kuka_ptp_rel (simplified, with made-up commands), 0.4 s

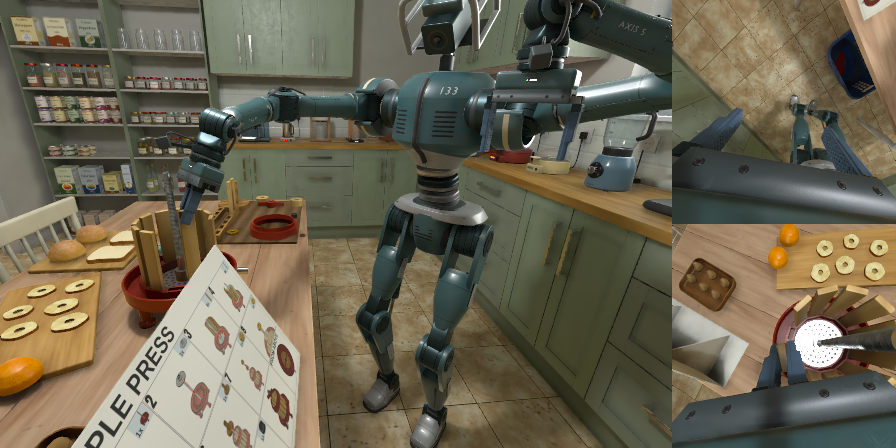R joints 91 24 -101 53 -99 59 -144, 708 -213 253, 46 -2 -89, -4 -100 0, 10. L joints 126 73 -97 122 114 -107 52, 329 307 420, 0 0 -100, 0 -100 0, 110. Torso joints 466. Base. Camera 960 465 490, -68 -64 -35, -69 72 2

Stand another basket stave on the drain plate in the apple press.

R: PTP_REL {A1 -0.97, A2 -0.13, A3 -0.20, A4 -0.44, A5 -0.32, A6 -0.99, A7 0.01}
R: GRIP(0.0)
